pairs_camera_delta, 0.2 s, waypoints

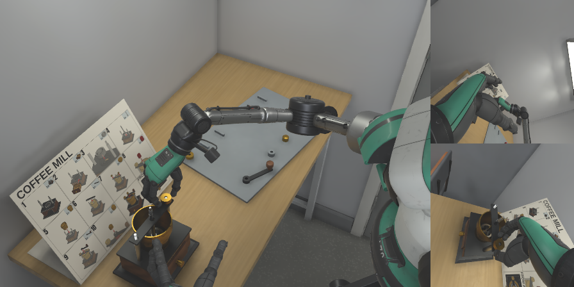R -125 132 1176, 0 73 68, -84 37 -40, 30, tips 15 24 124, 23 70 125, 6 69 125, -10 40 66, -21 39 60. L -46 181 828, 6 -80 60, 99 -3 -13, 96, tips 15 12 123, 21 -106 124, 4 -106 125, -13 -107 122, -28 -104 102. Base. Camera 1096, 0 -73 -69

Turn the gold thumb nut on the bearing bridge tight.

R: position x=+0 y=+1 z=+1 rotation rx=+0.0 ry=+5.8 rz=+5.5 grip=-1 thumb thumb_x=+1 thumb_y=+0 thumb_z=+0 index index_x=+0 index_y=+0 index_z=+0 middle middle_x=+0 middle_y=+0 middle_z=+0 ring ring_x=+0 ring_y=+0 ring_z=+0 little little_x=+0 little_y=+0 little_z=+0 | L: position x=+0 y=+0 z=+0 rotation rx=+0.0 ry=+0.0 rz=+0.0 | base forward=+0 left=+0 turn_left=+0.0
